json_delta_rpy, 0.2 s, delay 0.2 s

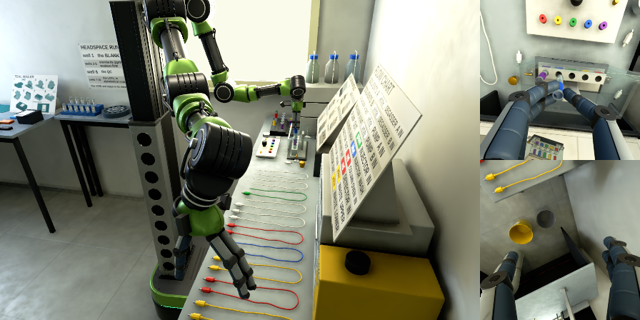R 341 -878 322, 17 -27 -95, 91 -33 26, 126, tips 0 -75 146, 12 74 147, -12 74 147. L 524 266 153, 0 -3 -100, 8 100 -3, 5, tips 0 12 145, 12 -9 147, -12 -11 147. Base. Camera 458 -1247 757, -13 87 -47, 99 13 -3

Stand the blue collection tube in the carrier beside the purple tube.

{"left": {"grip": 0.00}}
